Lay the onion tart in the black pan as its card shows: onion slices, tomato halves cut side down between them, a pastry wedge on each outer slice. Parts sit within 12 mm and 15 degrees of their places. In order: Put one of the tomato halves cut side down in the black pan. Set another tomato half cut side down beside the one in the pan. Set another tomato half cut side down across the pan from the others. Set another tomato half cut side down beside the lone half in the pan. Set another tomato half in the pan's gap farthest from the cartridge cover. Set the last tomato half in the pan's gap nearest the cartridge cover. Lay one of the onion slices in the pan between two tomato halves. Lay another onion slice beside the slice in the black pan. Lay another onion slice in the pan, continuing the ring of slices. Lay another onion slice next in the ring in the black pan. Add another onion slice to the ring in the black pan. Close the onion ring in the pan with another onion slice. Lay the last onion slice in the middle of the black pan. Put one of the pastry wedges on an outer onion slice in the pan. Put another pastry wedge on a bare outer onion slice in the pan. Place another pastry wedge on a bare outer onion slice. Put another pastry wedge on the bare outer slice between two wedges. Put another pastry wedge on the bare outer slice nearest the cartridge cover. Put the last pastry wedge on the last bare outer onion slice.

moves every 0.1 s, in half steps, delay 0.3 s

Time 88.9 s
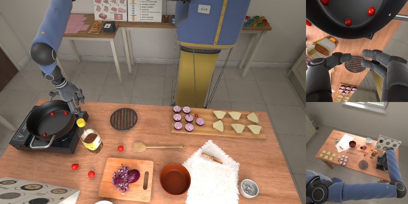C550 R397693406514599504480499598024t500476659i515522660m485522660e389575508

R609522521503496504500e504504480
R608520519503494504500
R611520518504494502500
R612520516504494502500
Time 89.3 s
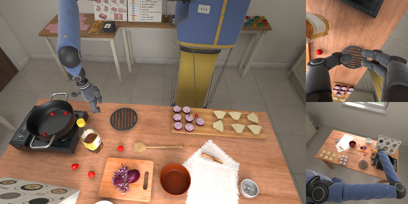C550 R420700412511599506477496597024t500476659i515522660m485522660e389576506

R613518514503494504500e515500444
R613514514503496504500e519500437
R613516514504496502500e525500429
R613518514504494502500
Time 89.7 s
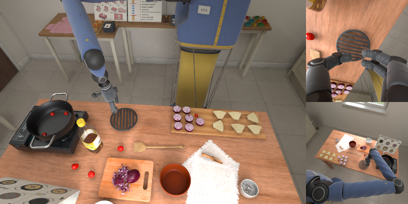C550 R443704416507599509473493596024t500476659i515522660m485522660e392576495

R614514513503494504500
R612512512503494504500
R611514513505494503500e548506408
R612514512504494502500
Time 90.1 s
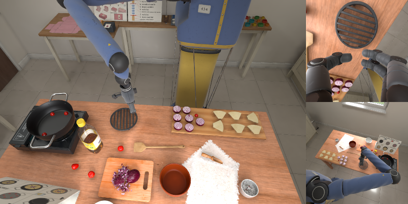C550 R467708419504599512470490595024t500476659i515522660m485522660e399576478

R615514511503494504500
R613514510503496504500
R613514510503496504500e575516405
R611514511504496502500e579516411
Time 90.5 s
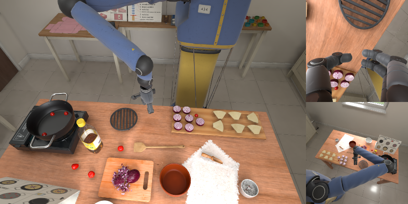C550 R491712422500599514466486593024t500476659i515522660m485522660e412578457

R615512511504494502500e585522412
R613512510504494502500e589522417
R612512509504496502500
R611514511503496504500
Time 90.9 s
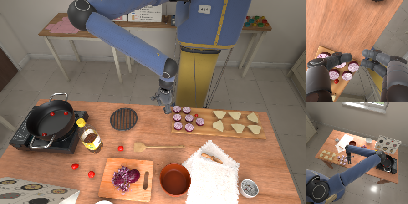C550 R515716425496598517463483591024t500476659i515522660m485522660e430582435

R612512509503496504500
R596508507
R576508508502498501500e570514461
R552504506502496501500e555500471
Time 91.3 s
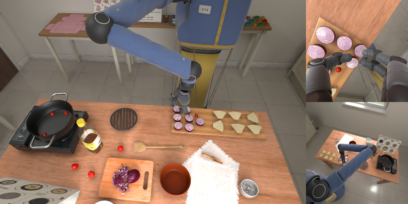C550 R539719427492598519460480590024t500476659i515522660m485522660e453587418

R537502504e542486478
R517500502e516488491
R506498501500500500500e499498497
hold
